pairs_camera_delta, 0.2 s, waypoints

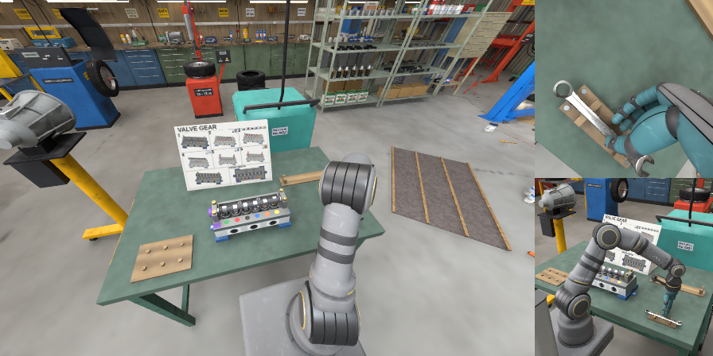R 309 153 716, 14 98 12, -19 -9 98, 15, tips 13 26 105, 20 53 106, 5 53 105. Base. Camera 652, 0 -72 -70

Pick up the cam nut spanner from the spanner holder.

position x=+2 y=+17 z=+4 grip=+1 thumb thumb_x=+0 thumb_y=+0 thumb_z=+0 index index_x=+0 index_y=-1 index_z=+0 middle middle_x=+0 middle_y=-1 middle_z=+0 | base forward=+0 left=+0 turn_left=+0.0
